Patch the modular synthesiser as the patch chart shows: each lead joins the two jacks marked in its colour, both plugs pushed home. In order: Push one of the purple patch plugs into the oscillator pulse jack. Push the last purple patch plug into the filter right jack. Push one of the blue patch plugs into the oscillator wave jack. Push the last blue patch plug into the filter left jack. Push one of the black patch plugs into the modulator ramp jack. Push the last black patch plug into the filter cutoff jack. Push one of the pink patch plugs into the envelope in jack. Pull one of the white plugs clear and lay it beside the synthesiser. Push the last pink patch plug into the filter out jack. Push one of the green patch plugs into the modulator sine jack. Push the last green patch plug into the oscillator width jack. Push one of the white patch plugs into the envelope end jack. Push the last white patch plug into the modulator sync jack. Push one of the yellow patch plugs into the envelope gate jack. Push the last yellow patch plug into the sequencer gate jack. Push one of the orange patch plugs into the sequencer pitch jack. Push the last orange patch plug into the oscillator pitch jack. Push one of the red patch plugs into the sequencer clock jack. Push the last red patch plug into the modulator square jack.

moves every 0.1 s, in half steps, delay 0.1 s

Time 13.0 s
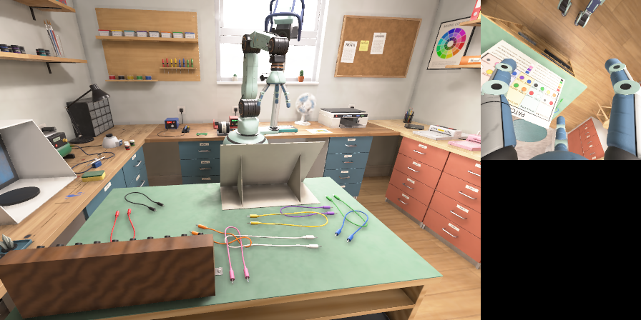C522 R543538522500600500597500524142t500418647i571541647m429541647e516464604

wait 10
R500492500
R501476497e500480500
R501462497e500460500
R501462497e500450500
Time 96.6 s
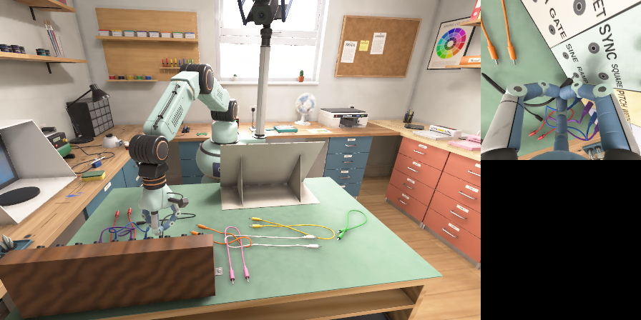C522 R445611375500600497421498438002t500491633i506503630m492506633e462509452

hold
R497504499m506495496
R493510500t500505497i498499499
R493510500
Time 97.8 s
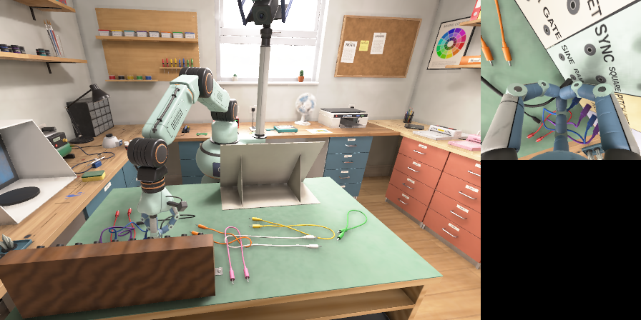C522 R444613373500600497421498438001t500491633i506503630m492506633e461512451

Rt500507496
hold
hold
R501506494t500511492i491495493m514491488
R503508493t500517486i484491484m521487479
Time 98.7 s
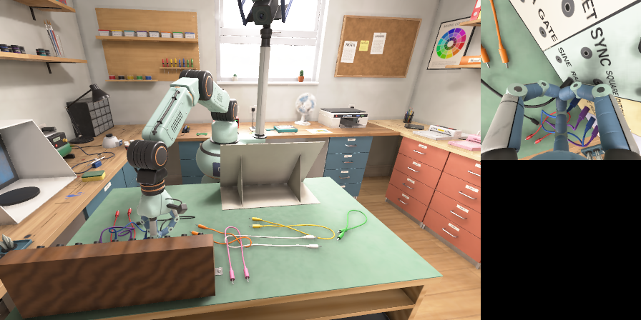C522 R444615372500600497421498438000t500491633i504503629m492506633e461514450

hold
R501502497
R501500502t500514488i488493488m519488482
R501498502t500500496i502501498m503497493
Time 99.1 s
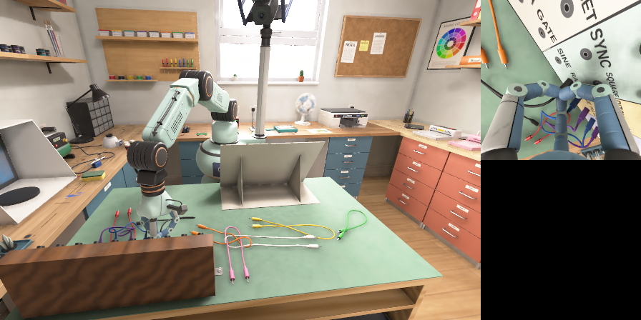C522 R445615372500600497421498438000t500491633i504503629m492506633e462514450

Rt500490501i512506503m492503499
Rt500488501i513507503m490504499
Rt500489502m489505502
Rt500496500i505503502m495503501
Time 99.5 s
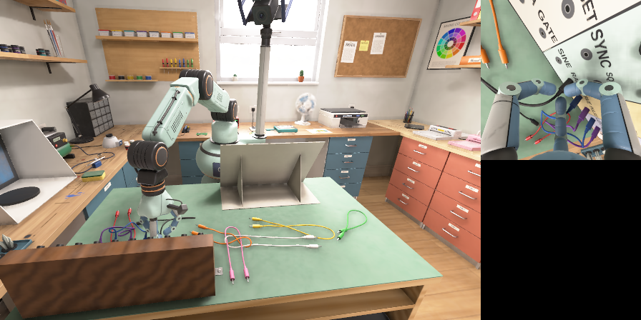C522 R445614372500600497421498438022t500480633i515509631m484509632e462514450

Rt500500499
hold
Ri503502502
Rm500500501
hold
Ri504502501
Ri504503501
R499498498
R499480498498498501500i504503502
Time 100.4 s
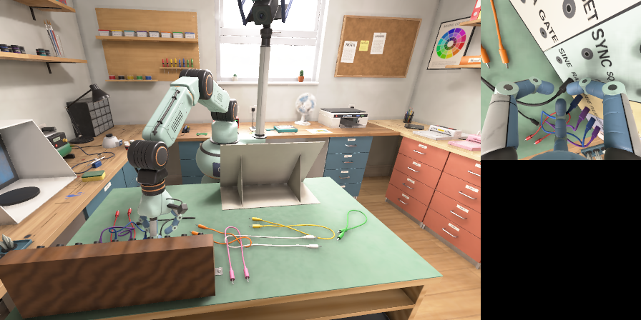C522 R445614372500600496421498438024t500480632i516509632m483510633e462513450

R500458500496490505500
R502450503499464513500i500500501
R503454505500436522500i498499499
R502458506503422525500
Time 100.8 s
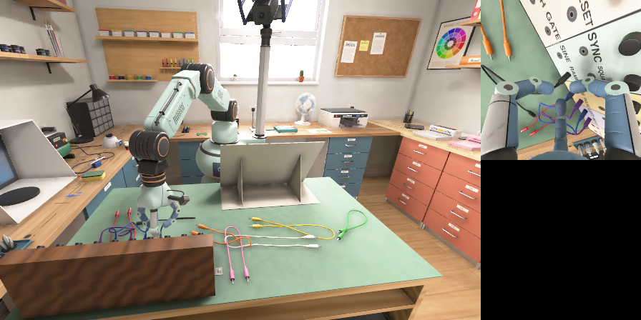C522 R444607372496600494430493429026t500480632i520512634m482510633e463508452

R500456510507420527500i498499499
R498458518511420526500
R495462525514418527500
R492468530518420526500
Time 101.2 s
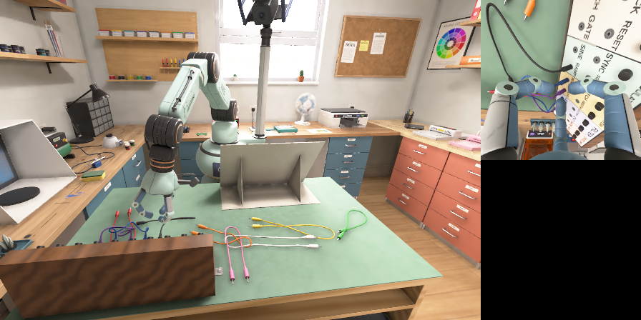C522 R444598374481598491485488402025t500480632i517510633m482510633e468498457

R491474533521422527500
R489478537525422526500
R486484539528424527500m501500499
R484488540530424526500t500503498i495497497m506497496
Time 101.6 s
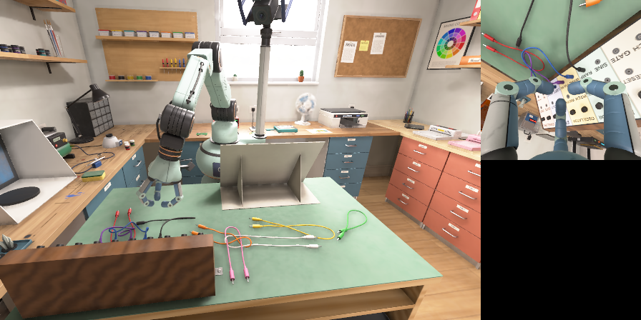C522 R442591381467594490545506411025t500480632i517510633m482510633e471490463

R485492542533424523500t500502500i498499500m502499500
R485498542536424524500t500505498i494496496m506496496
R484504540538426523500t500499501i501500501m499500501
R483508539539428521500t500500501m498501501
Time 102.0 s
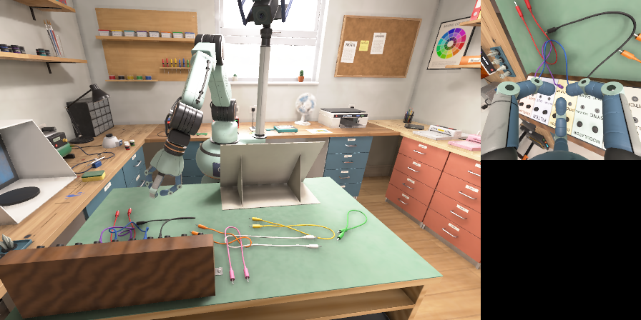C522 R438590390456589489582535454017t500482631i514508631m486508631e473484468

R481512540541428520500
R482516537543428519500
R481520535543430519500
R481524533544430518500
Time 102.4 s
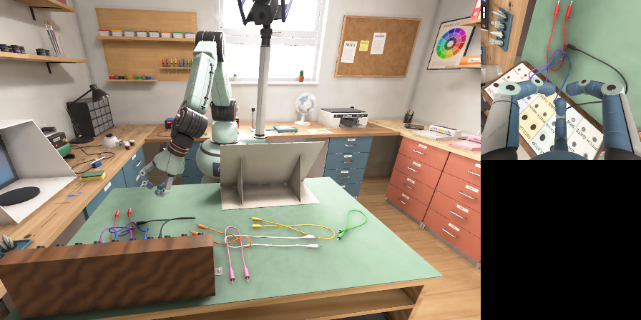C522 R433592399448585490584553516019t500482632i515509632m485509632e474482470

R481524533546430517500
R481528528546430517500
R481532525547430516500
R482534523547430516500
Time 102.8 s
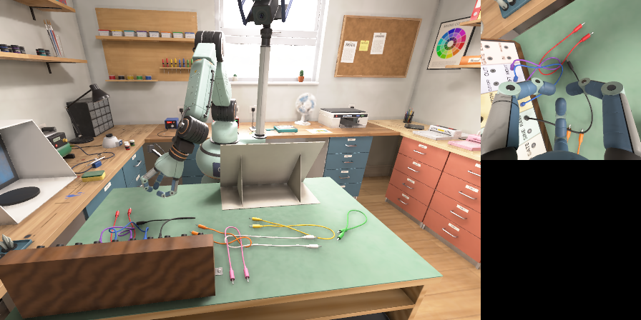C522 R429597406443581489552547571020t500482632i515509632m484509632e473482470

R479536519548430513500
R480536516548432513500
R479538512548430513500
R481540511548430513500
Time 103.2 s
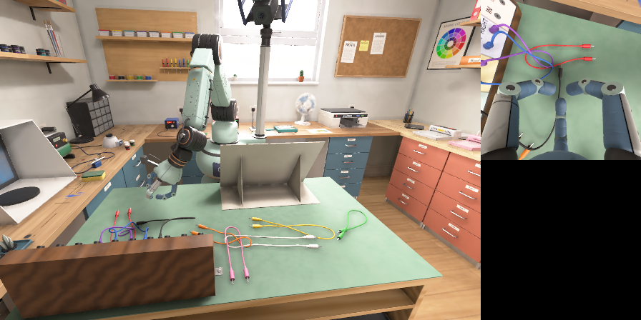C522 R425605410440579487503518598020t500482632i515509632m484509632e471485467

R481542508548430513500
R482542503545432512500
R482540503541440510500
R483540500526464506500
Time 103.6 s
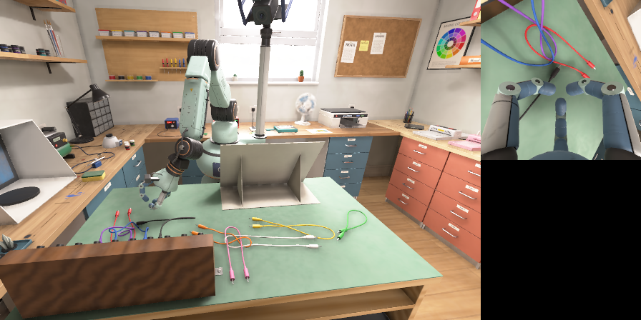C522 R420614411440578484452481586020t500482632i515509632m484509632e467490463

R483536497511488502500
R491524497
hold
hold
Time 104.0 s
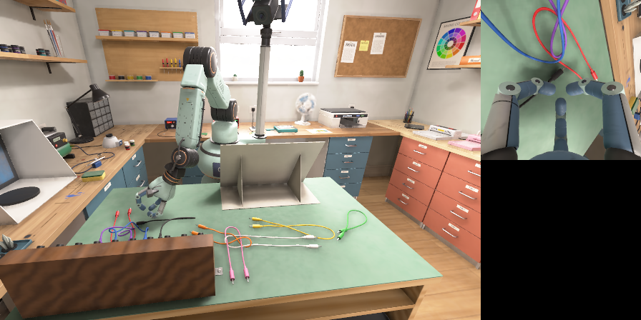C522 R417621411440579485440469574020t500482632i515509632m484509632e465495460

hold
hold
R490512492
R481522486
R483526485500498500500
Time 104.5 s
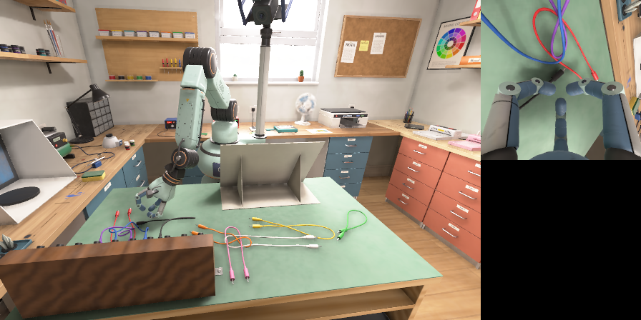C522 R417622410440579485440469574020t500482632i515509632m484509632e464496459

R486524487
R491522494
R496522498
R499520498
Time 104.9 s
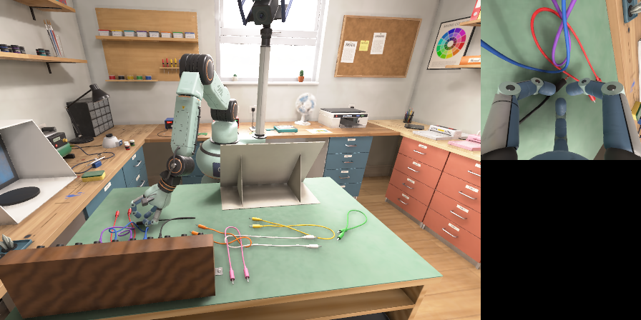C522 R413628408440579484440469573020t500482632i515509632m484509632e462502456

R500518500
R500510500
Rt500498501
hold
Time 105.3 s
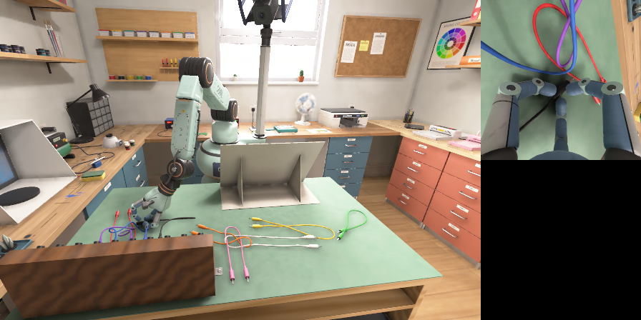C522 R413630407441579484439470574019t500484632i515509632m485510632e461504455

Rm499499501
Rt500503502i496498501m503497501
Rt500504501
Ri496498500m504497500
Rt500505500i495497500m504497500
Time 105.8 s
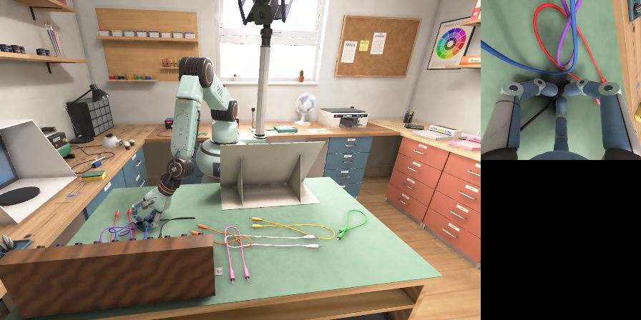C522 R414631407441579484439470574013t500487632i512507633m488508633e461504455

Ri495497500m504497500
R498504501t500504501i495497500m504497500
Rt500501499i497498498m502498498
Rt500503497i495497495m505496495
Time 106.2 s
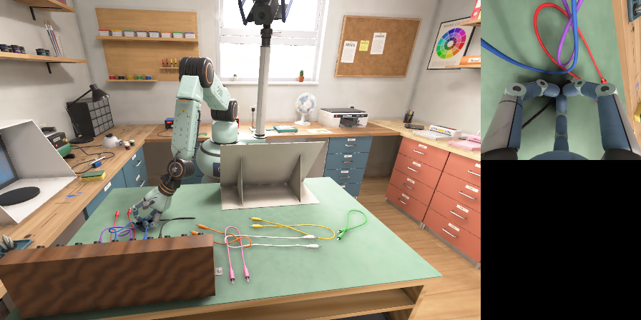C522 R414630407441579484439469573008t500489634i510506634m490507634e462504455

hold
hold
Ri498499499
hold
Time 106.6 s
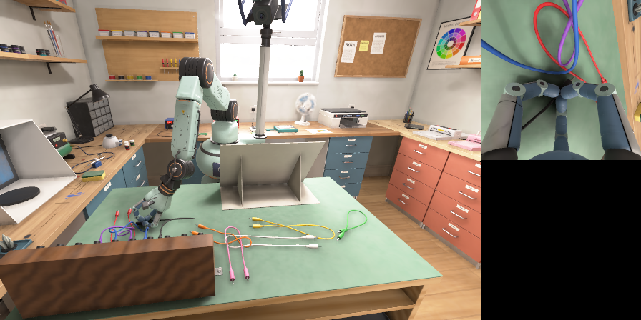C522 R414631407441579484439469573005t500489632i507504630m491507632e461504455

Rt500504497i498499500m505495496
hold
hold
R498488501500500500500
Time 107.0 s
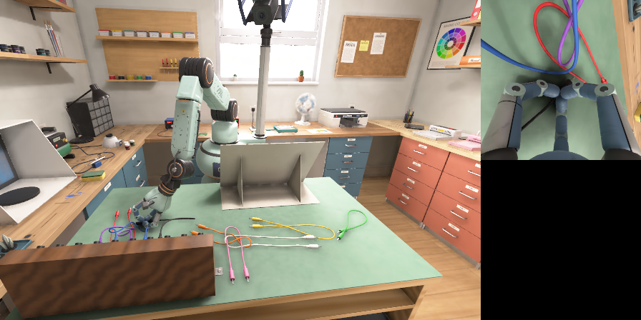C522 R414631407441579484439469573005t500489632i507504630m491507632e461504455

R498472501496502501500
R499460498482522498500i500500501m504496496
R499458496468546493500i501500502m503496497
R500458493458560492500i501500501
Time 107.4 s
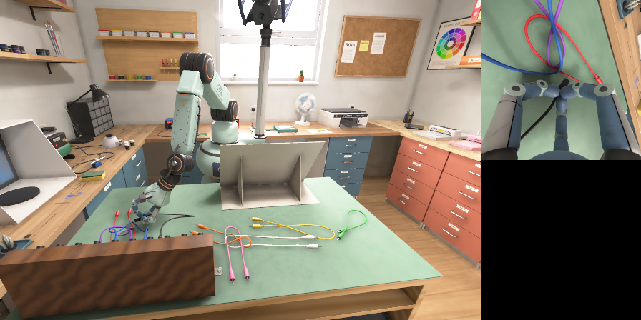C522 R413624407440578483448478582004t500489632i507504631m491506632e462500457

R499458491454566490500t500504498i496498497m505496497
R498458490453568491500i495497496m505496496
R496460488453568491500m506496496
R497462485452568490500t500504498
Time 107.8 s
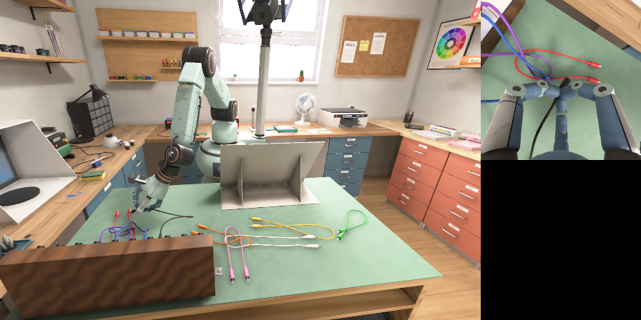C522 R413615405438577486494512599002t500490632i506503630m491506632e464495460

R495462482452566490500
R495462482453566489500m506495496
R495464482453566489500i497498498
R496464481452568490500
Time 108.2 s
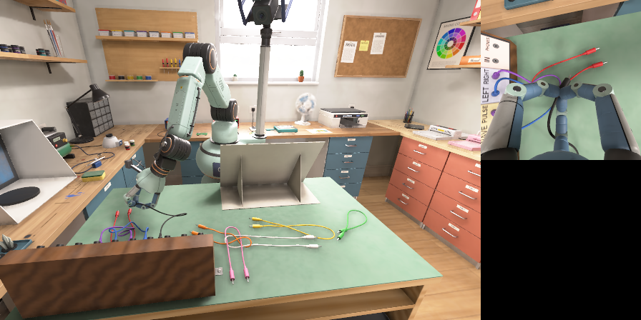C522 R412607402439578489543544579002t500490632i505503630m492506632e464492462

R497464478452568490500
R498466477453566489500
R498466477452566487500
R499468474454566486500
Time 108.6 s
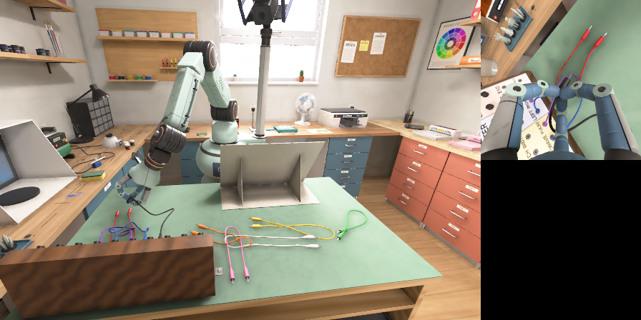C522 R411599397441580491576559528002t500490632i505503630m492506633e464490464

R501468473454568486500
R502470472454566486500
R503470469454566483500
R502472467456566482500
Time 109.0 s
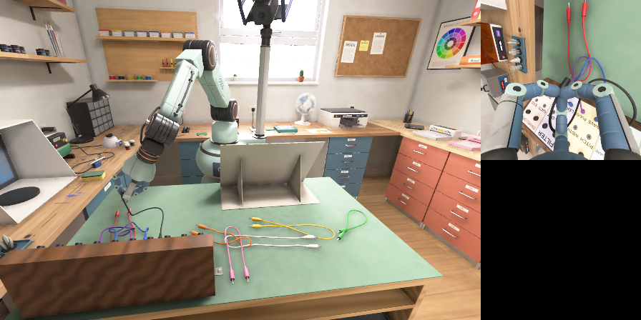C522 R412592391445583491580549466002t500490632i505503630m492506633e464489464

R502478464456568482500
R504482463457568481500
R504486461459568480500
R503492459461568479500
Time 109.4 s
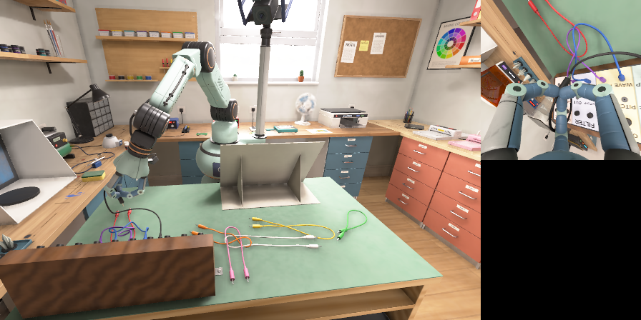C522 R413588383453588489554520418002t500490632i505503630m492506633e463491464

R505498458461570476500
R505504458461570476500
R506506459466570475500
R506514459467570474500
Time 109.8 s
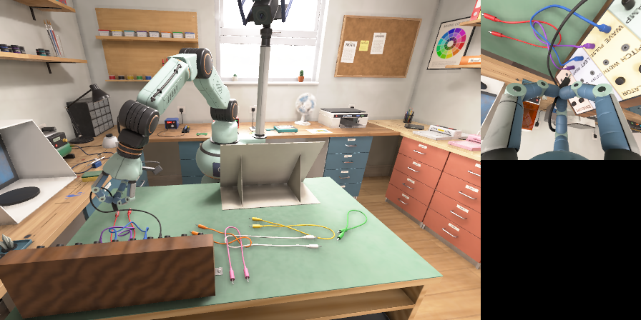C522 R414588374462592486505487401002t500490632i505503630m492506633e460496460

R504520463471570472500
R503528469475568471500
R502534474479562473500
R502538482487538482500
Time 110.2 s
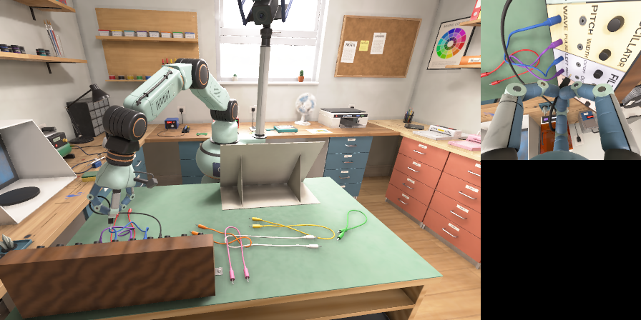C522 R416593366474595484451473417002t500490632i505503630m492506633e457505456

R501536487495512493500
R501524494i497499499m505496496
Ri498499500m504496497
hold
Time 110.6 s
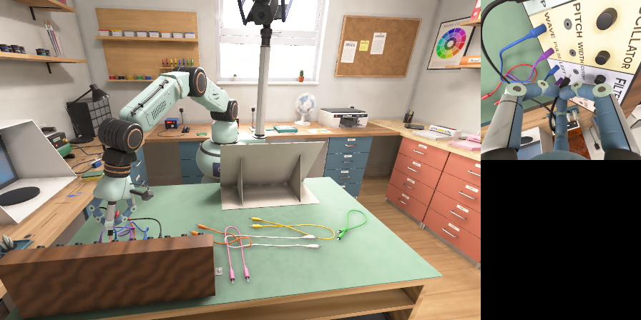C522 R416599364478596484441473424002t500490632i505503630m492506633e455511453

hold
Ri498499499
hold
R500500493
R501502487
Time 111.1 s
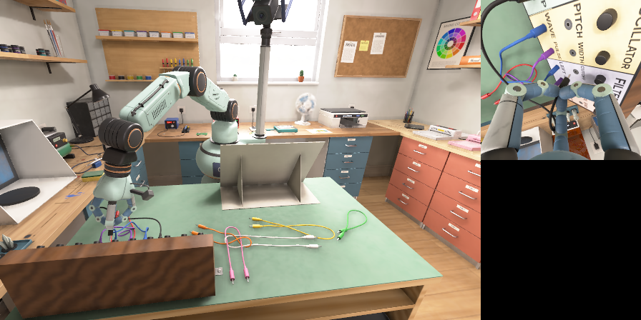C522 R416599364478596484441473424002t500490633i505503631m492506633e455511453

R501506484
R501506487
R500504493
R501502497
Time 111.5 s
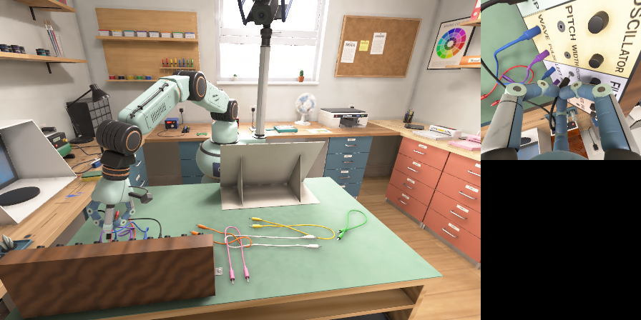C522 R416600361478596484441473424002t500490633i505503631m492506633e455515451

hold
hold
R494506499
R489510498m505496496
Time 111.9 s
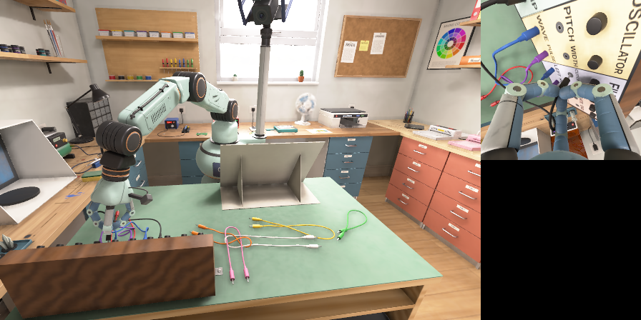C522 R416600361478596484441473424002t500490633i505503631m492506633e455516451

R489510498
R493506497
R496504498
R497506499
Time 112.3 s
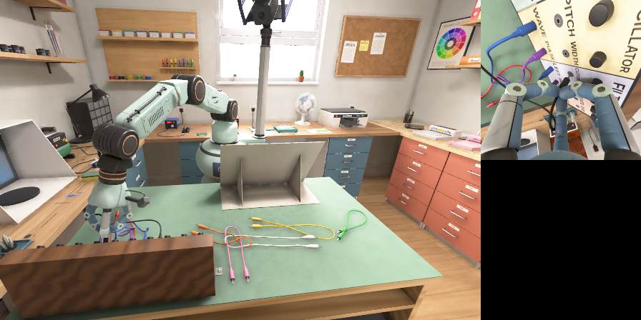C522 R414602360478596484441473424002t500490633i505503630m492506633e453518450

R502510499
R506512498
R507512495t500505497i497498498
R504512492m506495495
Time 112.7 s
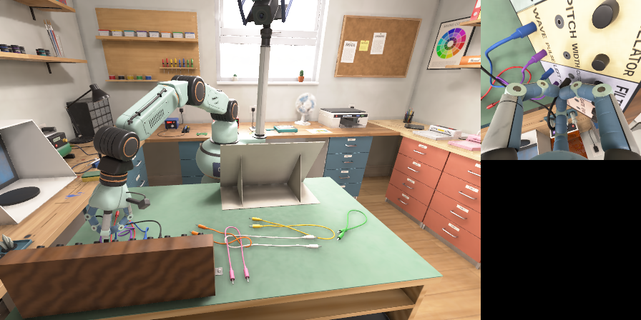C522 R415604361478596484441473424002t500490633i505503630m491506633e453519450

Rt500506497i496498498m507495495
Rt500506496m508495494
hold
hold
R501506494t500511493i490494493m513492489
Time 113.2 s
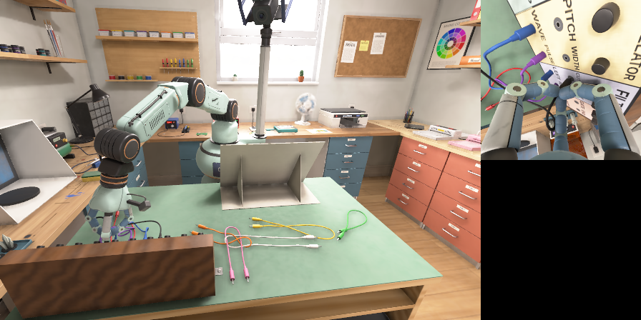C522 R415604360478596484441473424002t500490633i505503630m491506633e454520450

R502508492t500516487i484491484m520488480
R502510489t500519485i481489481m523486476
R501514487i481489481
R502514489
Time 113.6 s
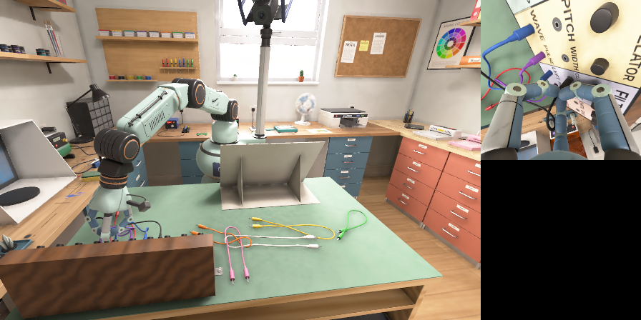C522 R415605360477596484441473424001t500490632i504502629m491506633e453521449

Rt500519485
hold
hold
R501504497t500517486i484490484m522487478
R499500503t500509493i493496494m512492489
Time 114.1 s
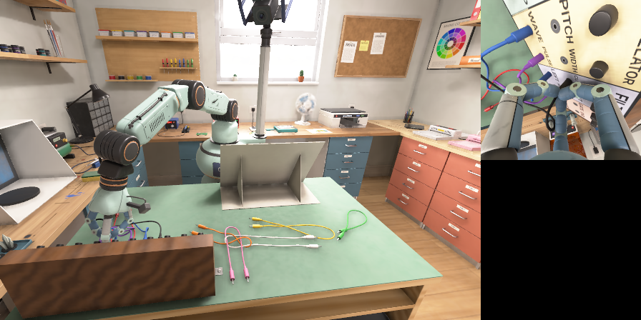C522 R415605359477596484441473424001t500490632i504502629m491506633e454522449

Rt500494499i508505502m497501498
Rt500490500i514508503m492504499
Rt500489501i515509504m490505500
hold
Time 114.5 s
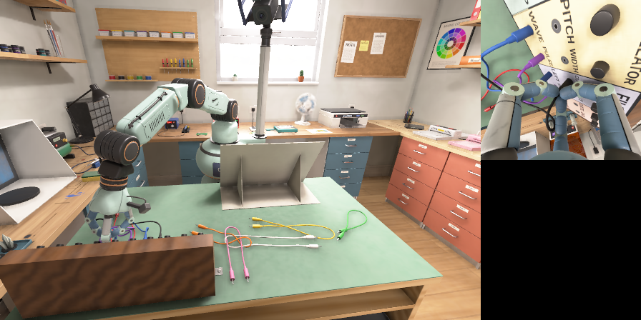C522 R415605359478596484441473424009t500486631i509505630m489507631e454521449

Rt500498500i503502501m497502501
hold
Rt500501500
Rm500499500
Ri501500501
R500500500
R500496500
